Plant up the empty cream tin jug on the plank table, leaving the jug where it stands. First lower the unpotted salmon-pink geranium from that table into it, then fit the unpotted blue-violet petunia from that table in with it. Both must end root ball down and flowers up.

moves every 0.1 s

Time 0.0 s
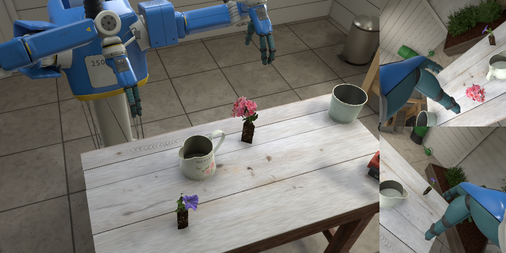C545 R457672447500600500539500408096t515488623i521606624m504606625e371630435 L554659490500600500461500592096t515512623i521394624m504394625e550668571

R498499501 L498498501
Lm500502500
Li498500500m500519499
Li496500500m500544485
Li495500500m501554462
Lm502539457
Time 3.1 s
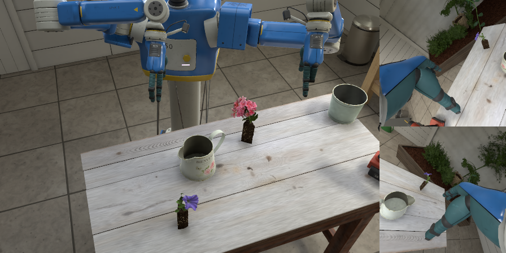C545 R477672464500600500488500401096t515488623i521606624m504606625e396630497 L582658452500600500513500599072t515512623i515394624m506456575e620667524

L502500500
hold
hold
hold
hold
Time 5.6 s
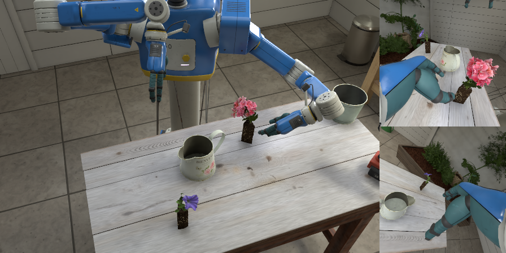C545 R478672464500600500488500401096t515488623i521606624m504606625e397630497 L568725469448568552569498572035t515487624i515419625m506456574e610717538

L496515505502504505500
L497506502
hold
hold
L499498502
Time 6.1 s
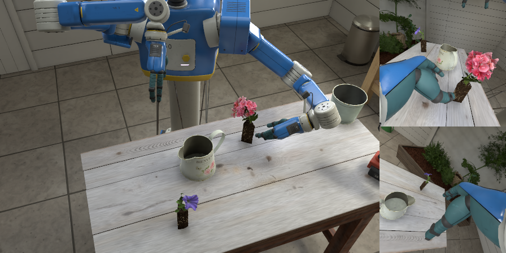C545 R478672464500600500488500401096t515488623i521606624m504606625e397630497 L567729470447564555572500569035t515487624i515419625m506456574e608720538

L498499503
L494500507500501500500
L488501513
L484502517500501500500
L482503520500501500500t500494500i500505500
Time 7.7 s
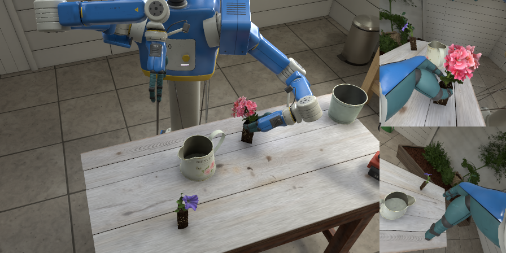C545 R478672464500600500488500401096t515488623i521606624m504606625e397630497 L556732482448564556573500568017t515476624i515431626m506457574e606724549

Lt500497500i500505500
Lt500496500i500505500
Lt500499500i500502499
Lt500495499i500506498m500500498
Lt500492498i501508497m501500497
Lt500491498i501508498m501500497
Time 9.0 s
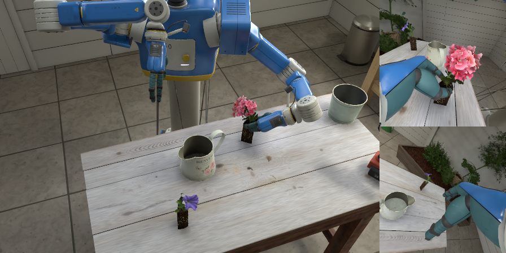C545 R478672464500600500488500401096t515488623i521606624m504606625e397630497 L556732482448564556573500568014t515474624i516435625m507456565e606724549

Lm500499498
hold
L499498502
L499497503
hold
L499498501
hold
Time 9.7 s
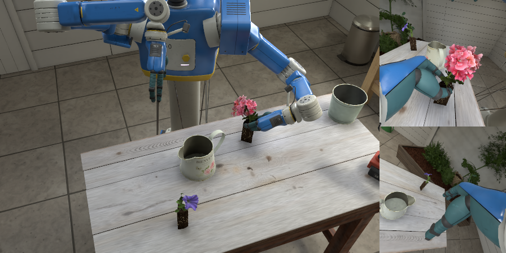C545 R478672464500600500488500401096t515488623i521606624m504606625e397630497 L556732483448564556573500568014t515474624i516435625m507455564e606724549

L499497501
L499489501
L499478501
L499469501500501500500
L499462501
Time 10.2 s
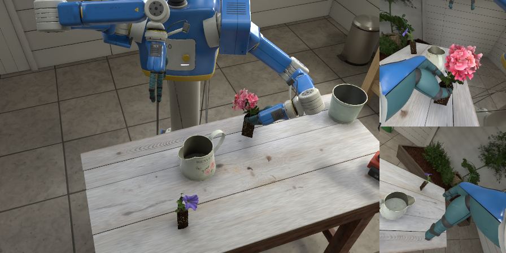C545 R478672464500600500488500401096t515488623i521606624m504606625e397630497 L556722482448564556574500568014t515474624i516435625m507455564e608721547

L498460501
L496460500
L492462497500501500500
L486464493
L477467488500502501500
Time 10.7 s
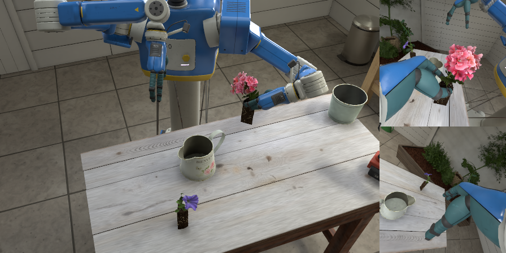C545 R478672464500600500488500401096t515488623i521606624m504606625e397630497 L552703480449565557575500566014t515474624i516435625m507455564e612714538

L469470483500502501500
L462474479500502500500
L458479476500502500500
L456483475
L456487475499501501500
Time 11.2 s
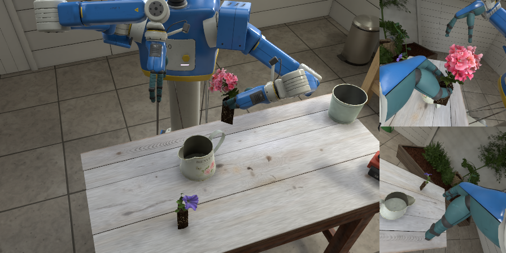C545 R478672464500600500488500401096t515488623i521606624m504606625e397630497 L531691468452564560577500563014t515474624i516435626m507455564e609707515

L455491475499502501500
L455497474
L457505475500501500500
L461511478
L470511484
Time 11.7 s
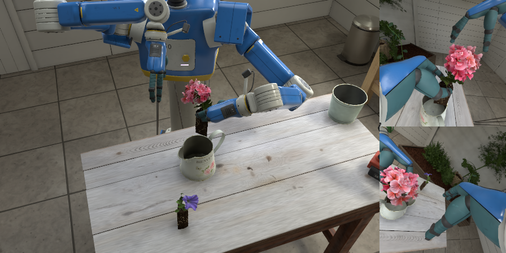C545 R478672464500600500488500401096t515488623i521606624m504606625e397630497 L510693454453564561579500561014t515474624i516435626m507455564e596706496

L480509490
L490504496
hold
hold
hold
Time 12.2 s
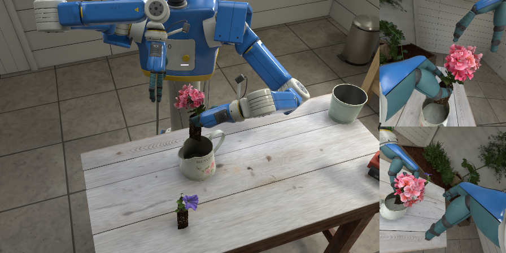C545 R478672464500600500488500401096t515488623i521606624m504606625e397630497 L506695452453564561579500561014t515474624i516435626m507455564e592707493

L499508502t502489497i501510497m500500499
L498518503
L498524503
L498526503
L498528503
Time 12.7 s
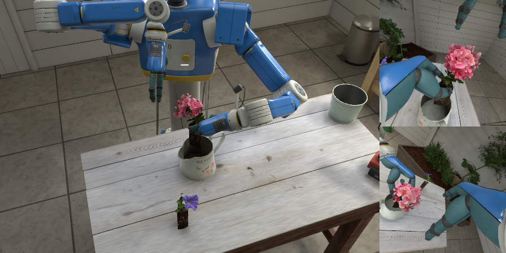C545 R478672464500600500488500401096t515488623i521606624m504606625e397630497 L505707453453564561579500561014t516474624i515435625m507455563e593712497

L498528504
L498527504
L498527503499500500500
L498528503
L498527503
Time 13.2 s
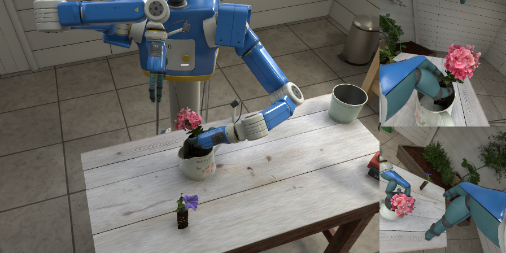C545 R478672464500600500488500401096t515488623i521606624m504606625e397630497 L505723454453564560579501561014t516474624i515435625m507455563e592719502

L498522503
L498516502
L499511501
L499508501
L499504502
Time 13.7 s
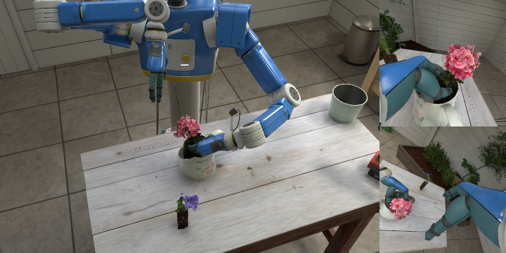C545 R478672464500600500488500401096t515488623i521606624m504606625e397630497 L504731455453564560579501561014t516474624i515435625m507455563e591722505

Lt500490498
hold
hold
Lt501495499i501505499
Lt501500500i500499500
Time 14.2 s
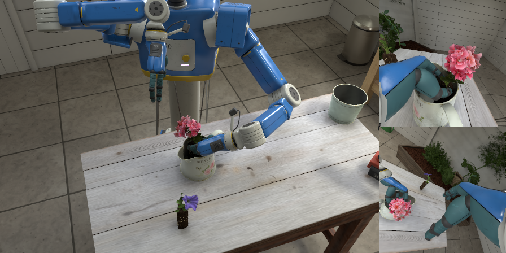C545 R478672464500600500488500401096t515488623i521606624m504606625e397630497 L504731455453564560579501561015t515474624i515434625m507455563e591722506

Lt501502500i500498500
Lt500504500i500496500
hold
Lt500501500i500497500m500501502
Li500498500m500501506
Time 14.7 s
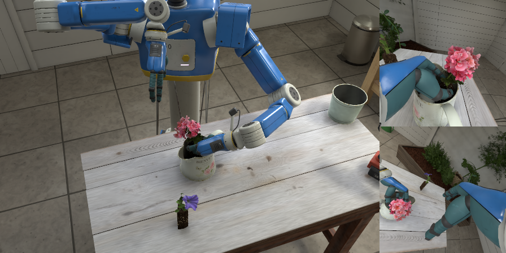C545 R478672464500600500488500401096t515488623i521606624m504606625e397630497 L504731455453564560579501561020t516478624i515430625m507456564e591722506

Lm500502507
L501498499m500501507
L504494495500500499500m500500505
L506492492m500499504
L507491491
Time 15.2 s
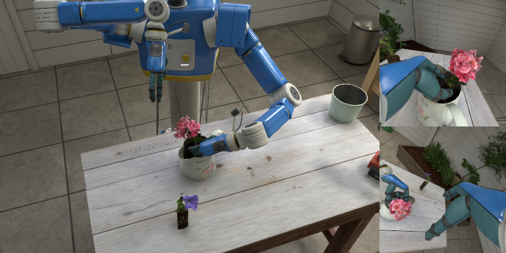C545 R478672464500600500488500401096t515488623i521606624m504606625e397630497 L507729452453565560579500561020t516477624i515429625m507457573e591721504

L509490489
L511487486
L514485483
L516483480
L519481476500498500500t500507500i500494500
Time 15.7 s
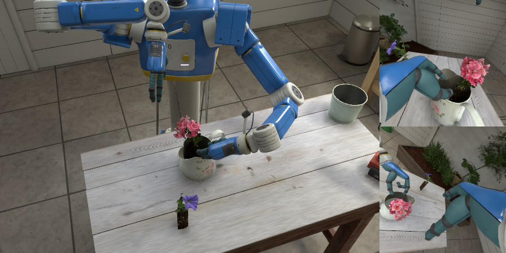C545 R478672464500600500488500401096t515488623i521606624m504606625e397630497 L514722443453565560579500561020t516478624i515428625m507457574e591716499

L524479470501497500500
L528480465501494501500i500495500
L530484462501490502500
L526490460502487503500
L519492456502486503500
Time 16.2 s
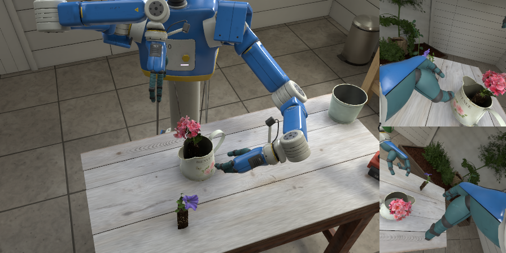C545 R478672464500600500488500401096t515488623i521606624m504606625e397630497 L528714422441561554568501574030t516484624i515422626m507457574e590708491

L508495453502486503500
L497498452502486503500
L488500452502486502500
L484501454501487502500
L479505456501488502500
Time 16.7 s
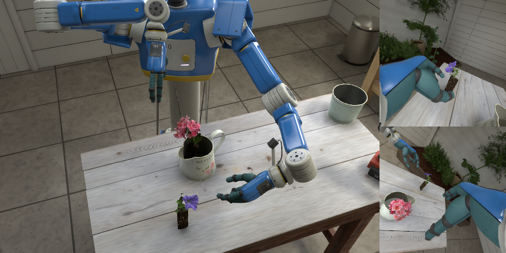C545 R478672464500600500488500401096t515488623i521606624m504606625e397630497 L525714395426555540548501588030t516484624i515422626m507457574e578701479

L475510459501488502500
L472517471501490501500
L470526488501493501500
L473527500500495501500
L481520505
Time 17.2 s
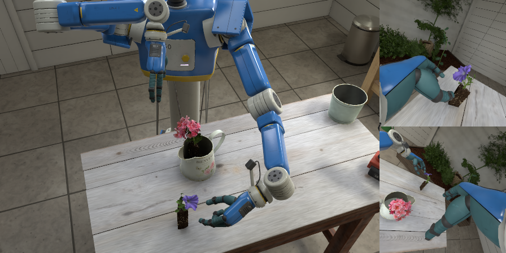C545 R478672464500600500488500401096t515488623i521606624m504606625e397630497 L511726385420552531536500593030t516484624i515422626m507457574e565702474

L489512505
L495504503500499500500
L498499502
hold
hold
hold
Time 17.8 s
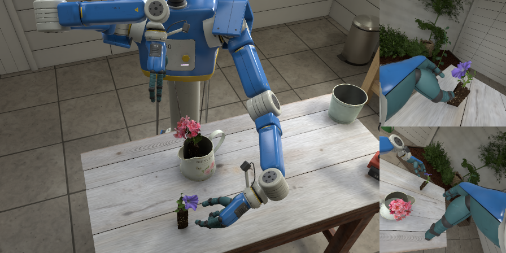C545 R478672464500600500488500401096t515488623i521606624m504606625e397630497 L509728385420552530535500594030t516484624i515422626m507457574e564705475

L491501505
L483504508500501500500e498505502
L477506510500502500500e497506502
L476504510t500499500i500501500e495508502
L476505510500501500500t500495500i500505500m500500499
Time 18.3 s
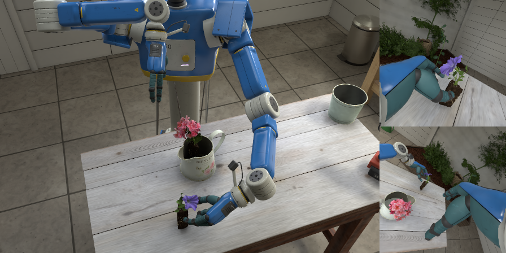C545 R478672464500600500488500401096t515488623i521606624m504606625e397630497 L500731389420552531536500593029t516484624i515423626m507457574e564709477

L480504509500501500500t500499500i500501500m499500500
L485503508t500495500i500504500
L490501505t499500500i500499500m500500501
L495500503
Li500499500
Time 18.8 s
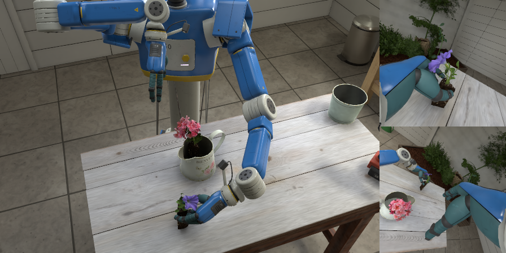C545 R478672464500600500488500401096t515488623i521606624m504606625e397630497 L494733391421552532537500593026t515481624i515425626m506457574e562711478

Lt500501500
Lt500495500i500505500
Lt500495500
Li500506500
Lt500496500i500506500
Lt500499500i500501500
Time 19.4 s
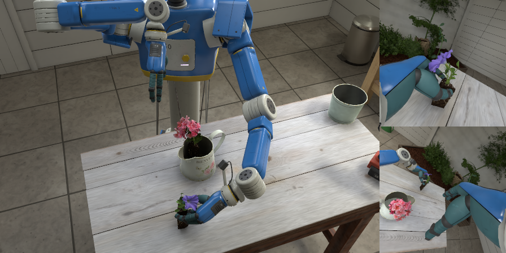C545 R478672464500600500488500401096t515488623i521606624m504606625e397630497 L494733391421552532537500593019t515477624i515430626m506457574e562712478

Lt500497499i500504499m500500499
Lt501493498i501508498m500500497
hold
Lt501492499i501508498m500500497
Lm500500497
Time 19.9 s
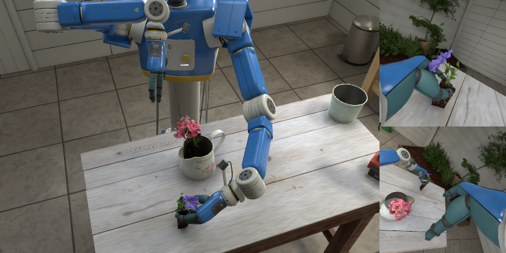C545 R478672464500600500488500401096t515488623i521606624m504606625e397630497 L494733391421552532537500593017t515476624i515431625m507456571e562712478

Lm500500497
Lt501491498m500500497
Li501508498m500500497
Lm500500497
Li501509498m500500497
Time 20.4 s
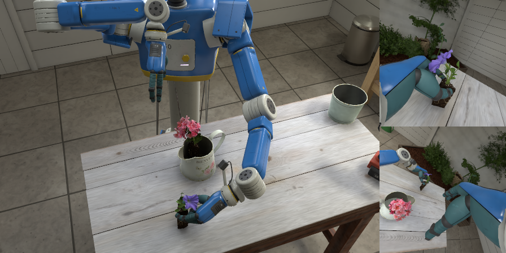C545 R478672464500600500488500401096t515488623i521606624m504606625e397630497 L494733391421552532537500593017t515476624i515432625m507456566e562712478

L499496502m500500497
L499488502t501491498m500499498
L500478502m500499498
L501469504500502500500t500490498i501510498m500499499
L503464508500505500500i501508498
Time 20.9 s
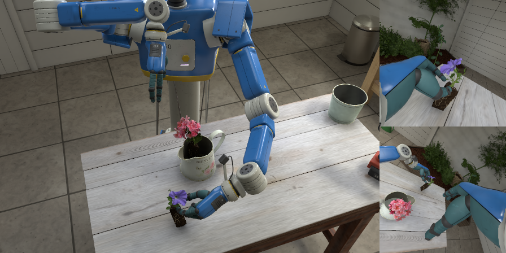C545 R478672464500600500488500401096t515488623i521606624m504606625e397630497 L494725392421552533538500592007t516469623i516439624m507455563e564709478

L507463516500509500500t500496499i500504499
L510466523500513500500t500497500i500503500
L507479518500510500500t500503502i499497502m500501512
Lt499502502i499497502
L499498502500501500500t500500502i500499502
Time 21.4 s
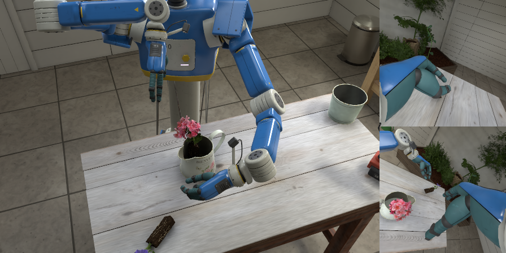C545 R478672464500600500488500401096t515488623i521606624m504606625e397630497 L498712400427552544551500586005t515468624i516440625m507457572e568705477

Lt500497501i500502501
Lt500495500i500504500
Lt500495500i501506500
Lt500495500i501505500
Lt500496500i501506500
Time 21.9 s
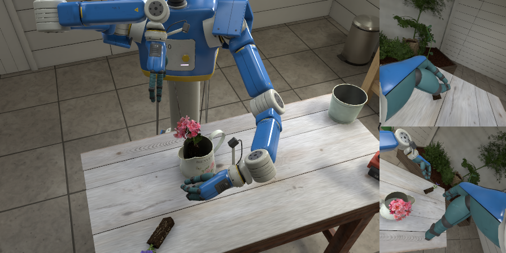C545 R478672464500600500488500401096t515488623i521606624m504606625e397630497 L498712400427552544552500586000t515462624i516445626m507456575e568705477

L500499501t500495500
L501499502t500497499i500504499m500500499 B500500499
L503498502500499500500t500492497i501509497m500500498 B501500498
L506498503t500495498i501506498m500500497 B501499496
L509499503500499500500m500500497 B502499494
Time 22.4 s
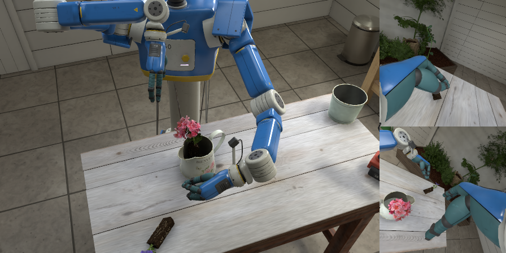C545 R477672464500600500487500401096t515488623i521606624m504606625e397630497 L498712400427552544551500586000t515459624i517448626m507456573e568706477

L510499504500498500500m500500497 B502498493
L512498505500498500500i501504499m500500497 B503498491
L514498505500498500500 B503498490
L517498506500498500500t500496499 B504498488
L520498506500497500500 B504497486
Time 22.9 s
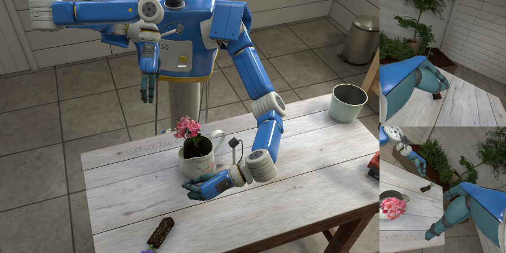C545 R472672463500600500483500401096t515488623i521606624m504606625e393630499 L498712400426552544551500586000t515459624i517448626m507456569e569708476

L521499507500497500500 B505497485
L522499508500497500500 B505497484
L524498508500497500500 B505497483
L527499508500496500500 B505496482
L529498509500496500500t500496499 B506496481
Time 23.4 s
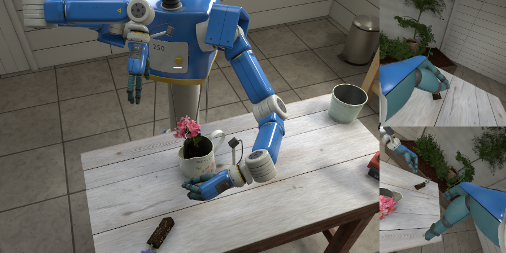C545 R463672462500600500477500403096t515488623i521606624m504606625e386630503 L498713399426551544551500586000t515460624i517448626m507456569e571710475

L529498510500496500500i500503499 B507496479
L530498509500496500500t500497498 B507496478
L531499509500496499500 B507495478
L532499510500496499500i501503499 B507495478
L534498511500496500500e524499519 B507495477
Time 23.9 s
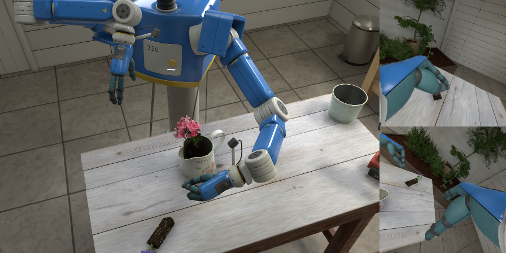C545 R450672461500600500469500405096t515488623i521606624m504606625e377630509 L498713399427552544551499586000t515461624i517450625m507456569e572712473

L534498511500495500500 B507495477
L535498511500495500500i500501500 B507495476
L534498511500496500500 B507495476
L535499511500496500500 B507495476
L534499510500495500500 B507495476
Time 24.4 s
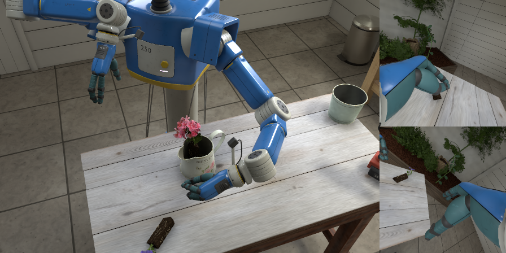C545 R437672462500600500461500408096t515488623i521606624m504606625e368630516 L498713400427552544551500586000t515460624i517449626m507456569e573711474

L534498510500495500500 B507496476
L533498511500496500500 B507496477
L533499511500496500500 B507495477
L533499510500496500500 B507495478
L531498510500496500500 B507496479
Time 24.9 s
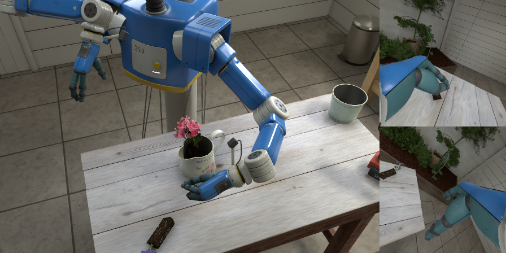C545 R424672463500600500452500412096t515488623i521606624m504606625e360630524 L497713399427552544551500586000t515460624i517449626m507456569e571711474

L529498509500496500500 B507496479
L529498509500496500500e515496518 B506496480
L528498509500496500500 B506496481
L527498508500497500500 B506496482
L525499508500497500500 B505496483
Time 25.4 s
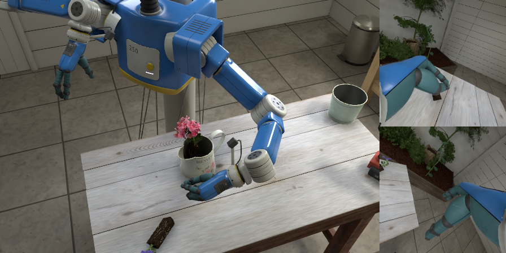C545 R413672466500600500446500416096t515488623i521606624m504606625e354630530 L497712399427552544551500586000t515460624i517449626m507456569e569710474

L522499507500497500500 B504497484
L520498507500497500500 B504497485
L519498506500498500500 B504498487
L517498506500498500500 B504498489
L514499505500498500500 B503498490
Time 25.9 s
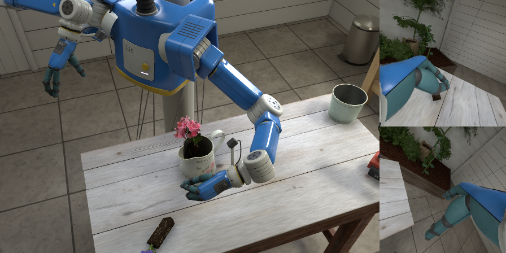C545 R405672468500600500441500419096t515488623i521606624m504606625e350630536 L497712399427552544552500586000t515460624i517449626m507456569e566710475

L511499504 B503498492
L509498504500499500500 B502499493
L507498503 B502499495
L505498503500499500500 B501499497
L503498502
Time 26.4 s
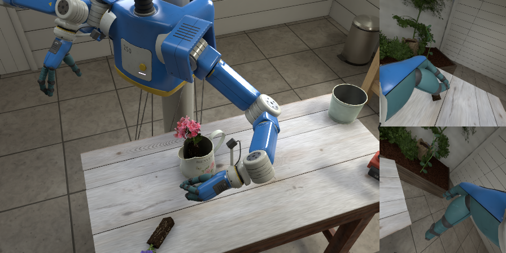C545 R402672469500600500440500420096t515488623i521606624m504606625e349630538 L496713399427552544552500586000t515460624i517449626m507456569e564710475

hold
hold
hold
hold
L498499500501498497500t500500499i500499500
L497501498502496495500t500512501i499486502m500500502
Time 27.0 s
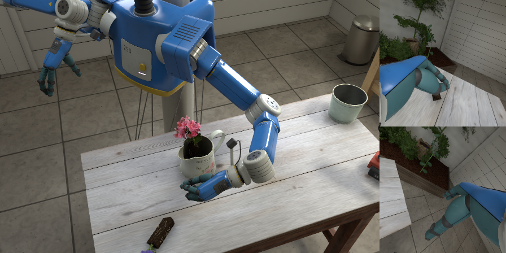C545 R402672469500600500440500420096t515488623i521606624m504606625e349630538 L496713399427553544551498586000t515460624i517448626m507456569e565710475

L495502495503494491500t500524501i498476502m500500505
L493503493505492489500t500525501i498475500
L491504492505491487500t500516499i499483498
L491505491505491487500i500492498
L491504491506490486500t500502500
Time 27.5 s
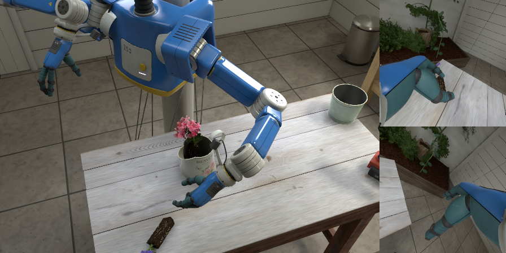C545 R402672469500600500440500420096t515488623i521606624m504606625e349630538 L493716394433563539536482591033t515486624i515420626m507456574e567700472

L491504491506490486500
L491504491505490486500i500501500
L491505491505490487500t500498500
L491505491506490486500
L492505491506491486500
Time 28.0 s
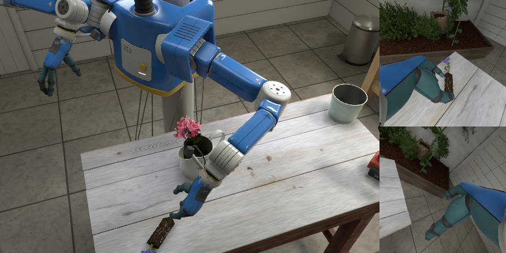C545 R402672469500600500439500420096t515488623i521606624m504606625e349630538 L489720389444575536512465593033t515486624i516420626m507456574e566685463

L492504491505491486500
L492505491505490486500
L492505492505490487500
L493504492506490487500
L493504492506490486500
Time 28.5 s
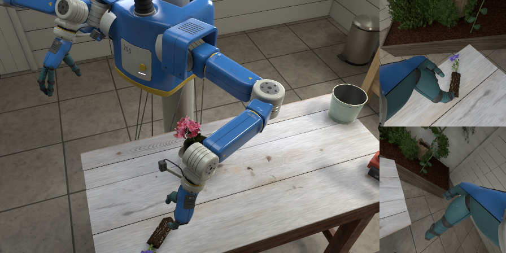C545 R402672469500600500439500420096t515488623i521606624m504606625e349630538 L485724383458583536485455588032t515486624i516420626m507456574e557676451

L492505493505491486500
L492506493505491487500
L492505493505491487500
L492505493506491486500
L493505493506491486500
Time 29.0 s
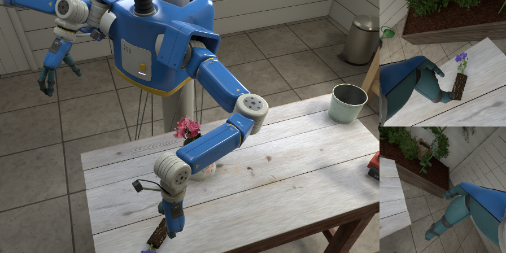C545 R402672469500600500440500420096t515488623i521606624m504606625e349630538 L482728378473588539459453578032t515486624i516420626m507456574e543681440

L493506494505491486500
L493506494505490486500
L493506494506490486500
L493506494506491486500
L493506494505491486500e461498487
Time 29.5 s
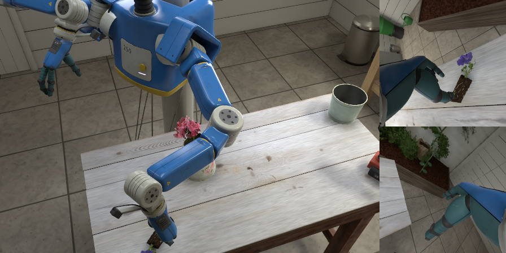C545 R402672469500600500440500420096t515488623i521606624m504606625e349630538 L479732374489588546434459563032t515486624i516420626m507456574e523684431

L493506494505491487500e461493489
L494505494505491488500
L495504494504492488500
L496503496503494491500
L497501499502496494500
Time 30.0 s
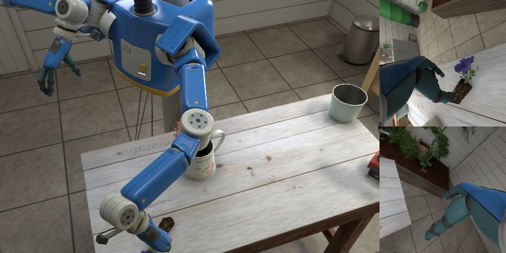C545 R402672469500600500440500420096t515488623i521606624m504606625e349630538 L476736371500585553418470549032t515486624i516420626m507456574e503682427

L499500501
L500499501500500499500
hold
hold
hold
L500498502
